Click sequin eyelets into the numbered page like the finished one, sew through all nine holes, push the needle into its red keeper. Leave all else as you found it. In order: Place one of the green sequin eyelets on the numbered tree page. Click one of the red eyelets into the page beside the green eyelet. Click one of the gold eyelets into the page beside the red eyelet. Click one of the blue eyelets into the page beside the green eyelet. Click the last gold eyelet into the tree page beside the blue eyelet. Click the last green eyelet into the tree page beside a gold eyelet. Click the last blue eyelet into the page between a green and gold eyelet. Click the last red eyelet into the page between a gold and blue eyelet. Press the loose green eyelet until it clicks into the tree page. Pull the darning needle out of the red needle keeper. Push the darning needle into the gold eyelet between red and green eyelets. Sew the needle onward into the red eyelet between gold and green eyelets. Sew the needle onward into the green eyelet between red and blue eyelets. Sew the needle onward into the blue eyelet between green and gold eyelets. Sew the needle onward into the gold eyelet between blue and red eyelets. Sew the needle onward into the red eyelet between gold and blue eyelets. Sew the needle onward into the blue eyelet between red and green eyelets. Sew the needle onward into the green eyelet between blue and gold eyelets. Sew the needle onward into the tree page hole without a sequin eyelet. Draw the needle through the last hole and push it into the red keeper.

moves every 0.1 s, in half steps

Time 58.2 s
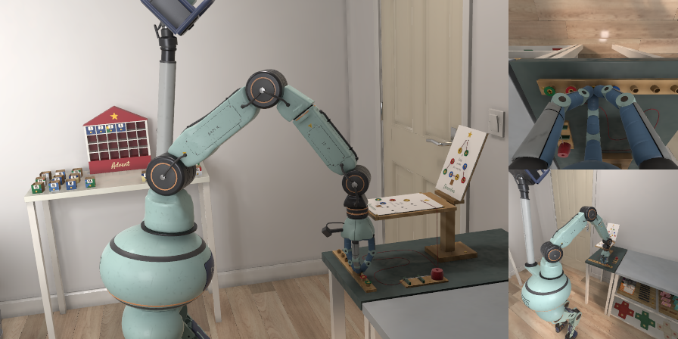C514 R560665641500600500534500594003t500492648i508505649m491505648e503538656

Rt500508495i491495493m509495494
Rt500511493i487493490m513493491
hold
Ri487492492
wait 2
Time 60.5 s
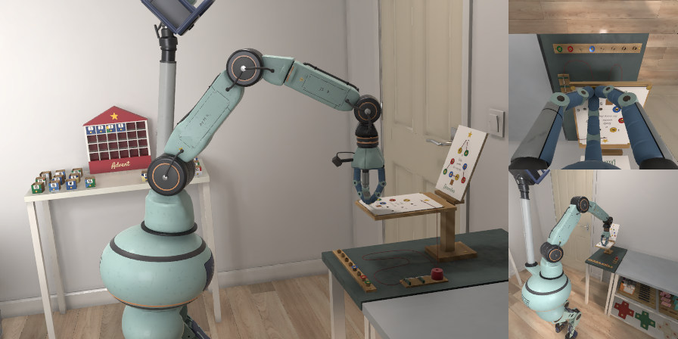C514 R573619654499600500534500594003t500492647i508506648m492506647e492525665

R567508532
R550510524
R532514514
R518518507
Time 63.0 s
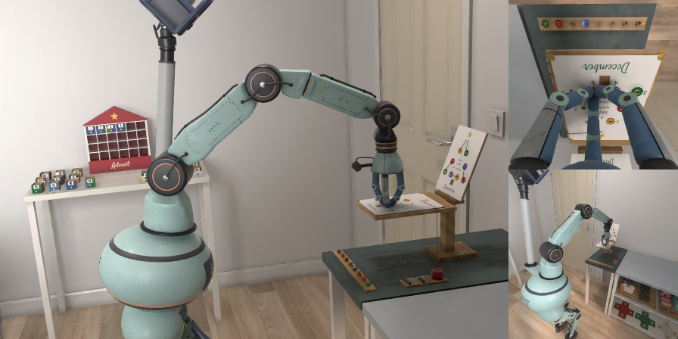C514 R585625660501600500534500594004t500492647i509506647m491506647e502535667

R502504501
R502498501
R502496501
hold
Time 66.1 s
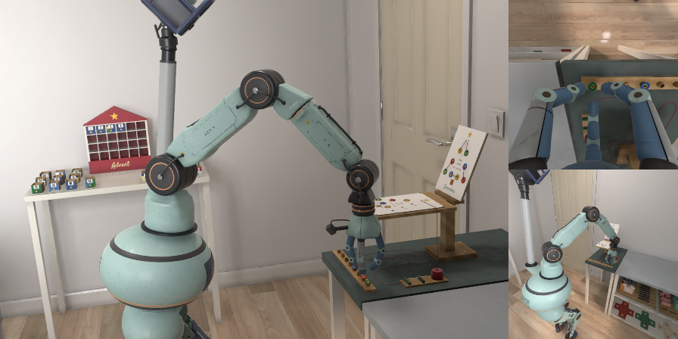C514 R562659623499600500534500594027t500478646i519511646m482511646e501538648

R513538500
R504528501
R502518501
hold
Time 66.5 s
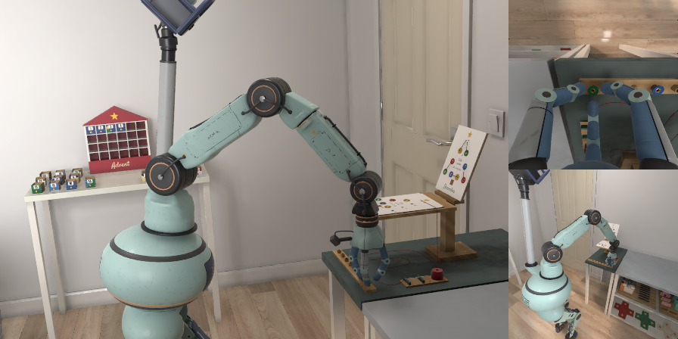C514 R563666623500600500534500594027t500478646i519511646m482511646e505543648

hold
hold
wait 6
R498502499t500504500i496498500m503498500
hold
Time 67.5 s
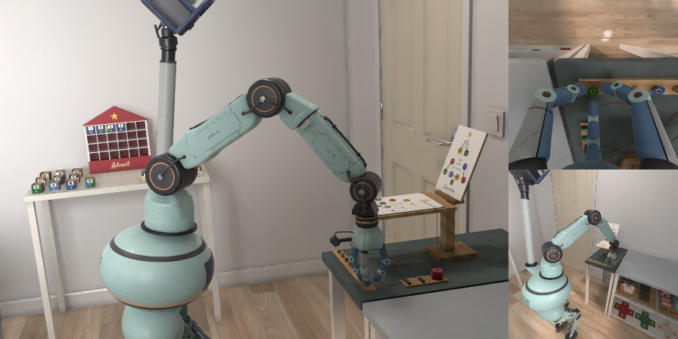C514 R563666623500600500534500594026t500479646i519511646m482510646e505543647

Rt500504500m503498500
Rt500504500i496498500m504498500
Rt500504500i496498500
Rt500504500i496498500m504498500
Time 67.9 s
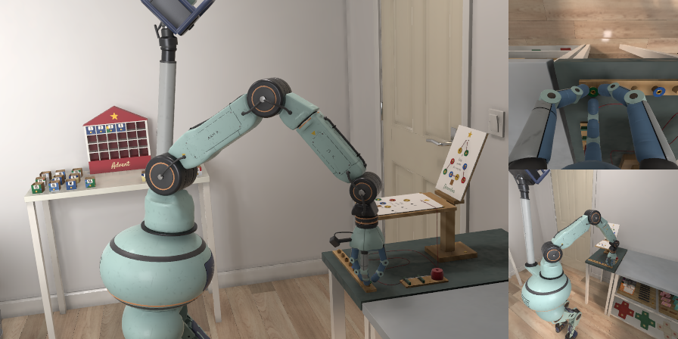C514 R563666623500600500534500594016t500485646i514508646m486508646e505543647

Rt500504500i496497500m504498500
Rt500504500i496497500m504498500
Rt500504500i496497500m504498500
Rt500504500i496497500m504498500
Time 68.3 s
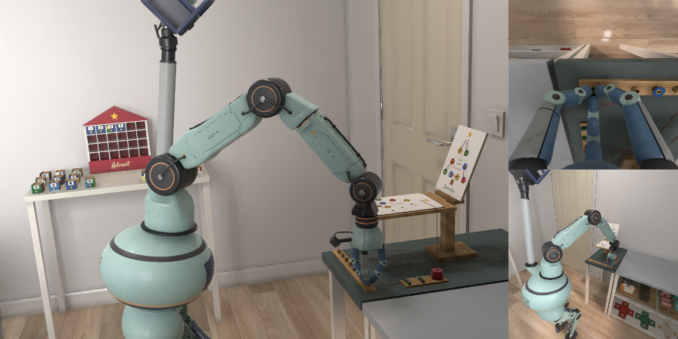C514 R563666623500600500534500594007t500489646i510505647m490506647e505543647

Rt500504500i495498500m504498500
Rt500504500i499500500m500499500
R500502500t500502499i496498498m503498498
Rt500505497i492496495m508496495
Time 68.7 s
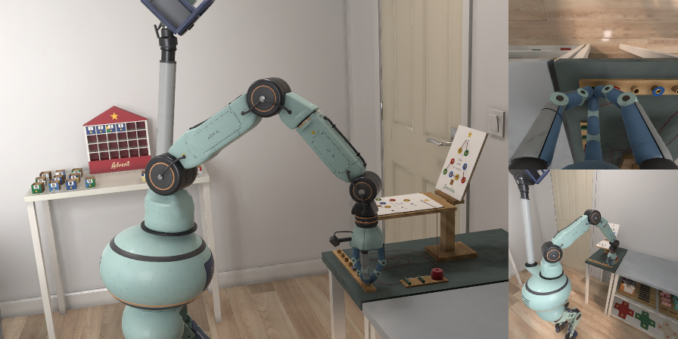C514 R563666623500600500534500594004t500492647i509505647m491506647e504543647

Rt500508495i488493493m512493493
Ri488493492m512493493
hold
hold
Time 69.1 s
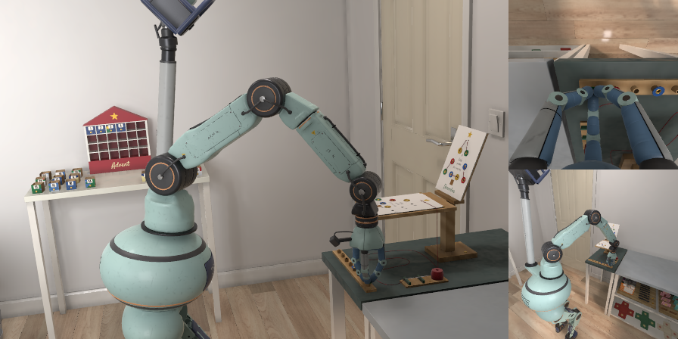C514 R563666623500600500534500594004t500491647i509504647m491505647e505543648

hold
hold
R500494500
R498484499
R491472498
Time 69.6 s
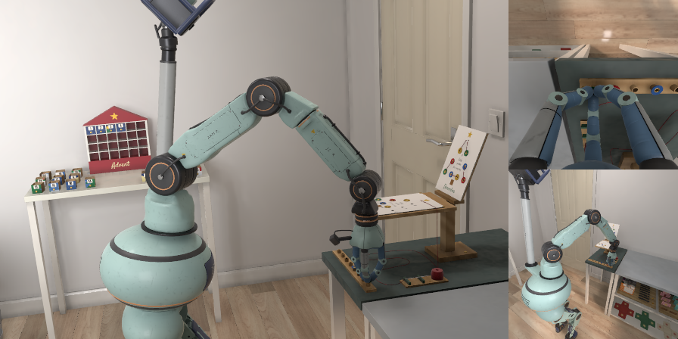C514 R563664623500600500534500594004t500491647i509504647m491505647e504542648

R481460497
R473440501
R471422507
R479408516
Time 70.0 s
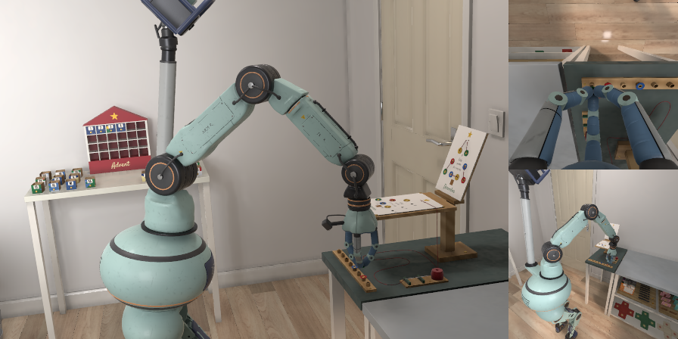C514 R558651623501600500534500594004t500491647i509504647m491505647e496532650

R490406521
R498406524
R504408527
R519414537
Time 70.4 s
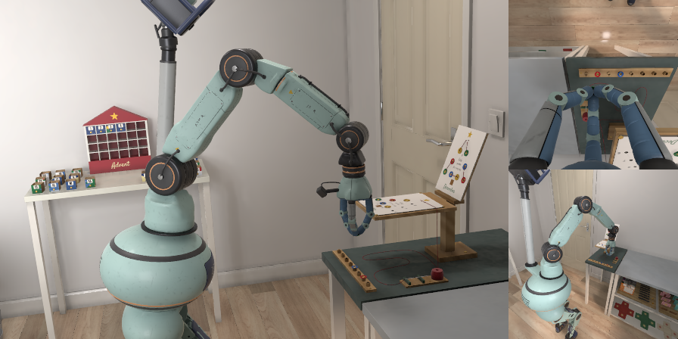C514 R557630629501600499534500594004t500491647i509504647m491505647e487522656

R537428546
R559454552
R574478554
R582494555
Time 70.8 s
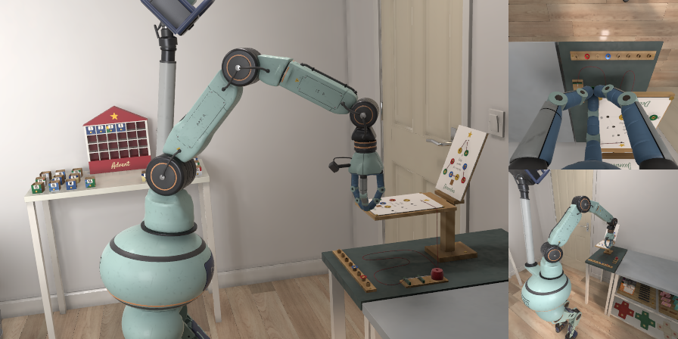C514 R569619640500600499534501594004t500491647i509504647m491505647e490524660

R582502555
R582504555
R583504556
R582504555
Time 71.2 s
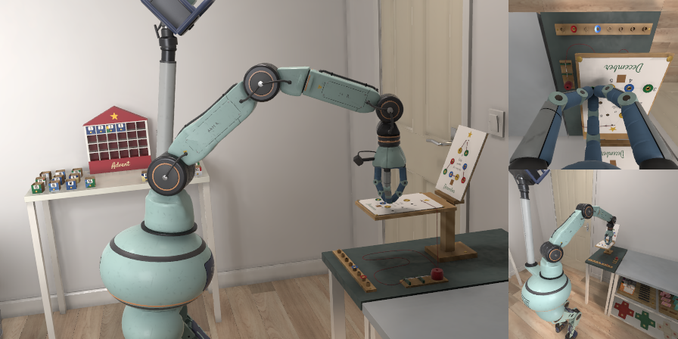C514 R587619653499600500534501594004t500491647i509504647m491505647e503536664

R575504550
R565506541
R551508530
R533512517
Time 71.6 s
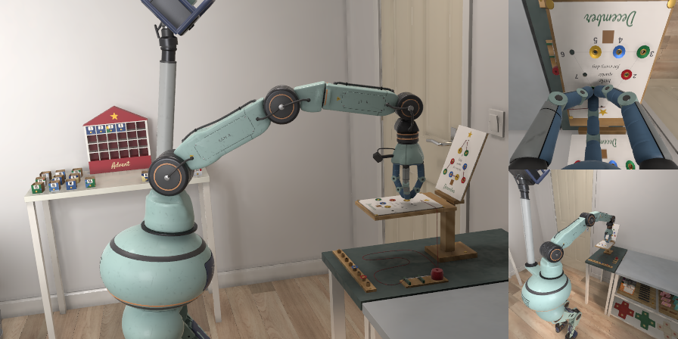C514 R601621662500600500534501594004t500491647i509504647m491505647e514553667

R518516507
R509510502
hold
hold
